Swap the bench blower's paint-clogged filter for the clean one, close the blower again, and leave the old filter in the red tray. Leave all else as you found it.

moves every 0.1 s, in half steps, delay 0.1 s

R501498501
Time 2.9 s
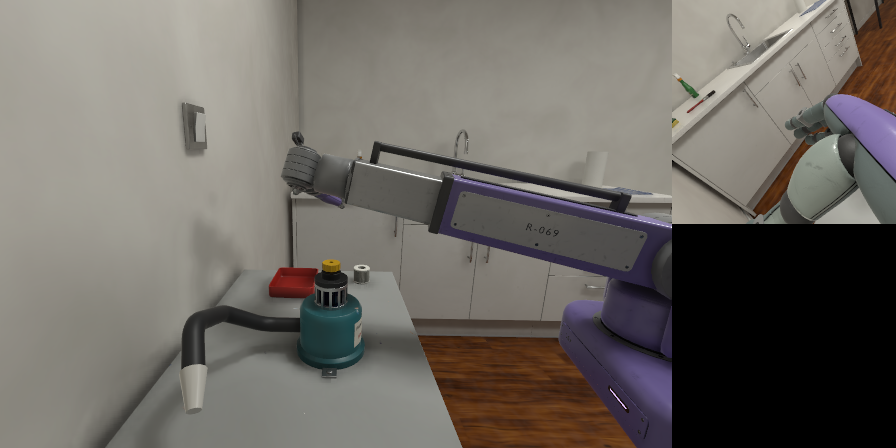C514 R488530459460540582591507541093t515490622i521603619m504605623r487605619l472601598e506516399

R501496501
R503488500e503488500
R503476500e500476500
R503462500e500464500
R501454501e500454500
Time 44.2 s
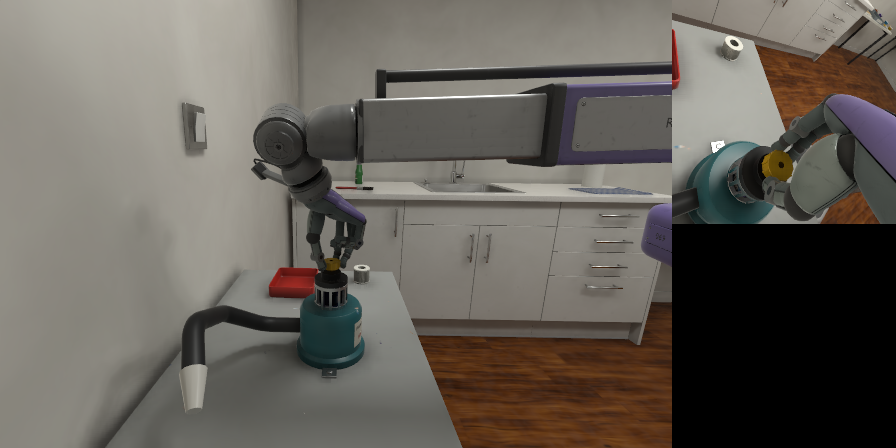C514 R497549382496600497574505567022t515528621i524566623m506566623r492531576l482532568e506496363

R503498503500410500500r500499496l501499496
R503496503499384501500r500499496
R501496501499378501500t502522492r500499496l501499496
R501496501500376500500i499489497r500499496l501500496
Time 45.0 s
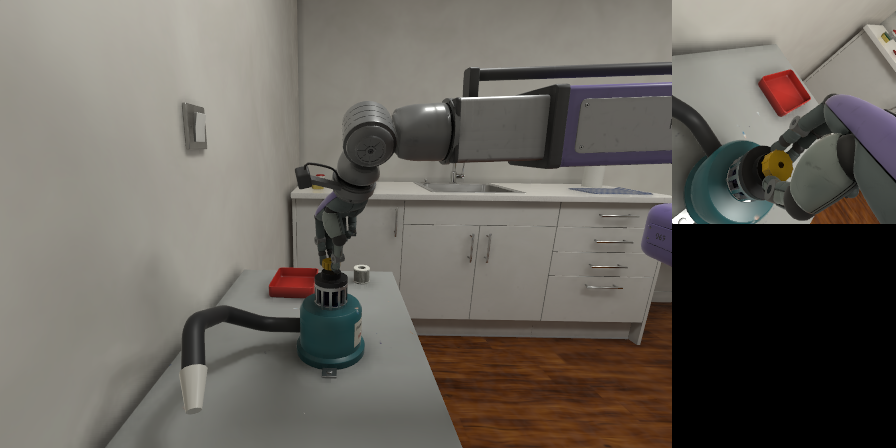C514 R497548382504600495454506589021t516529622i524566623m506565622r492529568l484530559e536496362

R503496500499378501500
R503496500497376503500t501521492r500500497l500500499
R503496500497376503500
R501496501497376503500
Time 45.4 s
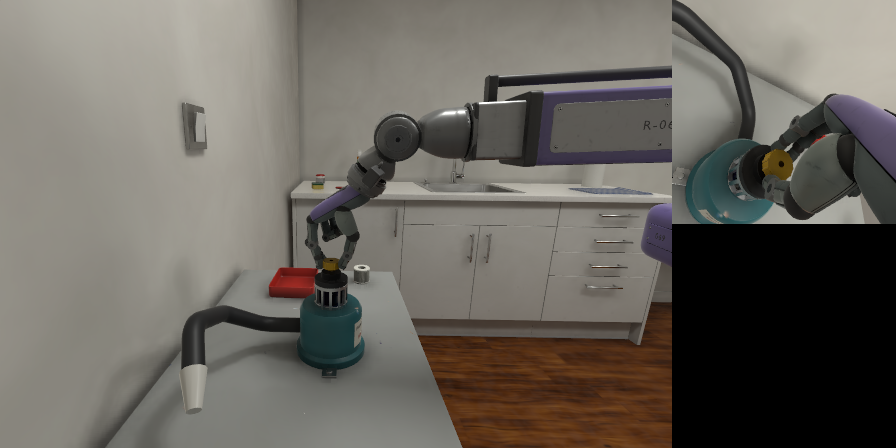C514 R497548382507600500401506515021t516530621i524567623m506566623r492528565l483531557e547495380

R503496500497376500500
R501496499497374500500
R501496499497374500500
R503496500496376499500
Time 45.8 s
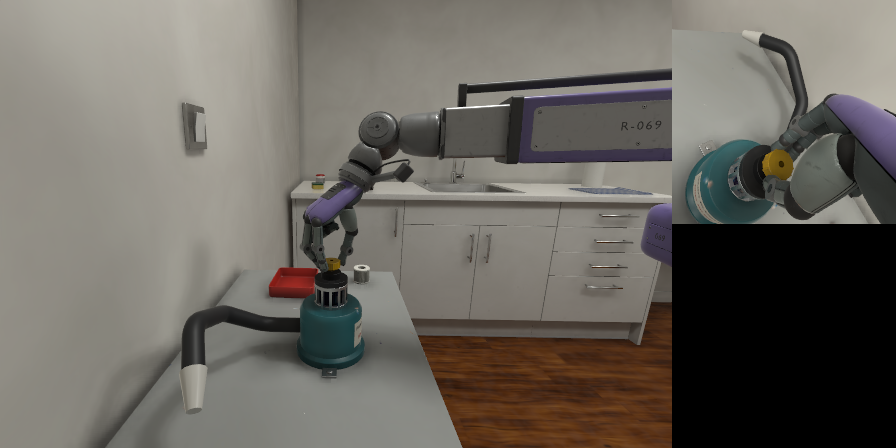C514 R497548382505600505416507446021t515529621i524566623m506566623r492528564l483531556e540495392

R503496500497376497500
R503496500499376499500
R503496500499376499500
R504496501499376499500
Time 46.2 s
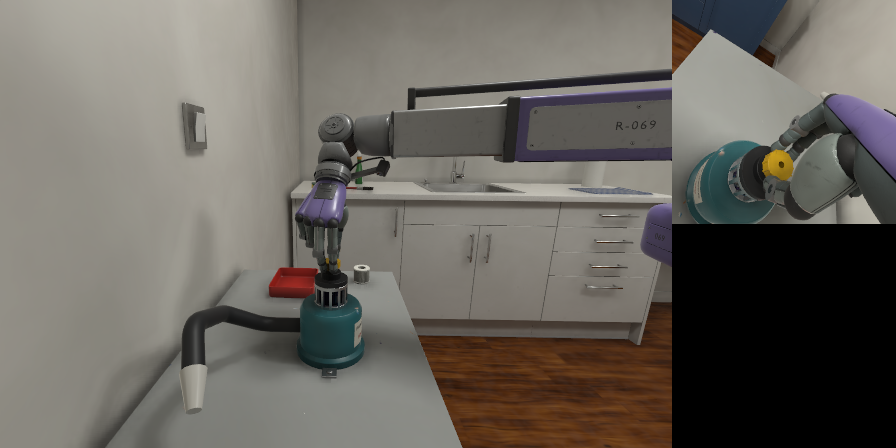C514 R497548382500600506484506402021t515529621i524566623m506566623r492528564l483531556e522496400

R503496500499386499500
R503494500499424499500
R503494500500466497500
hold
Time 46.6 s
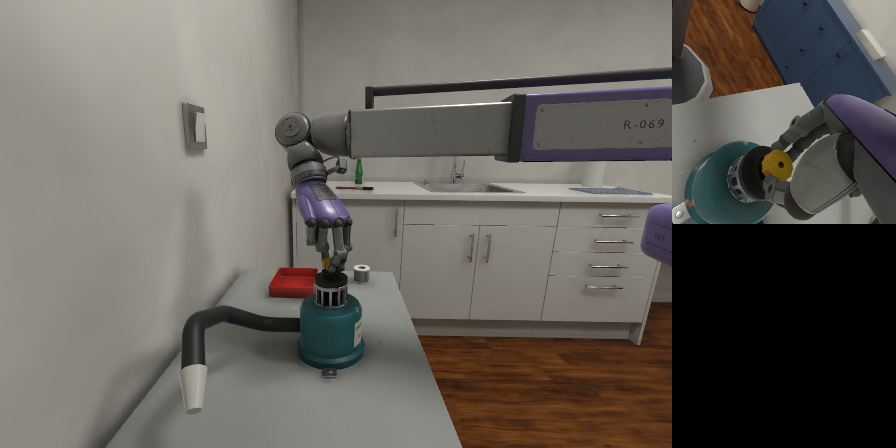C514 R497548382497600504556505417021t515529622i524566623m506565623r492528564l483531556e504496396

R504496501
hold
Rt501511497i499495499m500494498
Rt501500500i500501500m500501500r500500499
Rt500499500r499500500
R504496501501504501500i500501500m500501500r499500500
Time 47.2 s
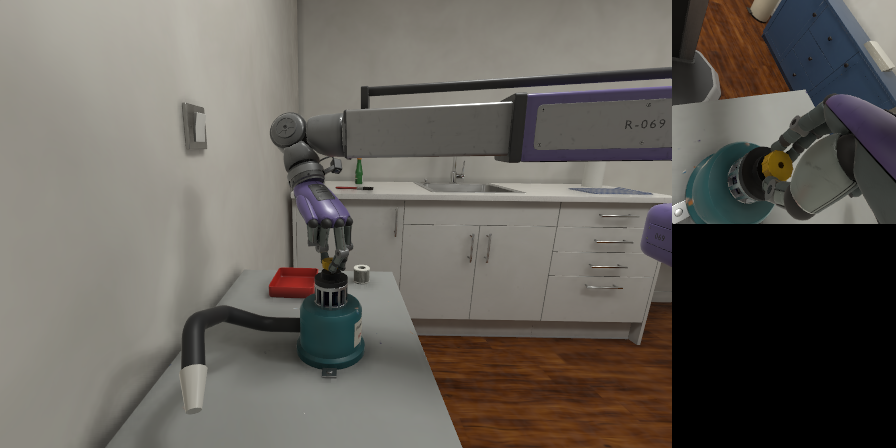C514 R497548382498600504557505418024t515527622i524567623m506566623r492528564l483531556e504496395

R501498501501530501500t500500499i500501500m500501500r501500500
R501498501500570500500i500502500m500501500r501500500
R501500501499604501500t500497500i500504500m500504500
R503498500499618501500
